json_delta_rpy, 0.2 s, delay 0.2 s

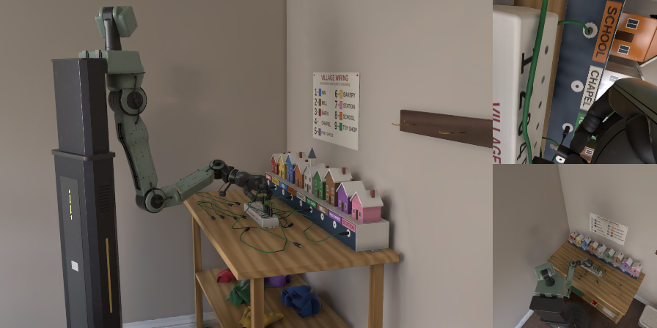R 541 -278 81, -30 -86 -43, 93 -35 5, 0, tips 23 42 129, 25 65 131, 8 55 75, -14 52 67. Base. Camera -1096 -1793 613, 70 69 -17, 70 -71 -2

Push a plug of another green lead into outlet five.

{"arm": {"position": {"x": -0.7, "y": -0.4, "z": -4.6}, "rotation": {"roll": -1.6, "pitch": 2.7, "yaw": 0.5}}}
